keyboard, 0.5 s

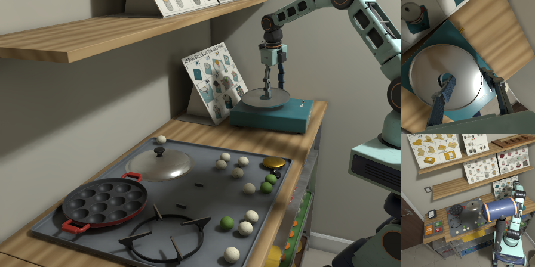R 299 472 1570, 10 99 10, 74 -14 66, 75. Base. Camera 595, -1 39 92, 100 2 0

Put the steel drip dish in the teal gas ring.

> d1 f11 w1 x5
